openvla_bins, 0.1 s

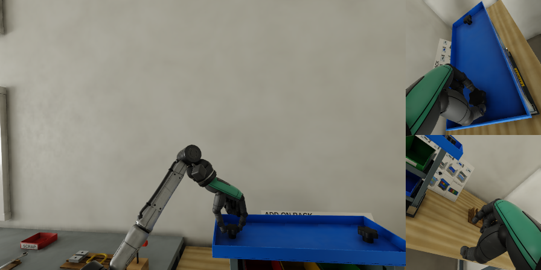R 484 305 132, 17 94 31, 34 -35 87, 33, tips 15 14 125, 15 80 125, 6 43 74, -10 40 66, -21 39 60. L 77 246 480, 6 100 -1, -99 5 -10, 17, tips 20 -25 124, 15 -70 126, 6 -45 63, -10 -43 56, -22 -42 51. Base. Head 30 -5. Camera 603, -5 -100 1

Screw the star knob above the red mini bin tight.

128 128 128 128 128 128 87 128 128 128 128 128 128 128 128 128 128 128 128 128 128 128 128 128 128 128 128 128 47 128 128 128 127 127 128 128 128 128 128 128 128 128 128 128 128 128 128 128 128
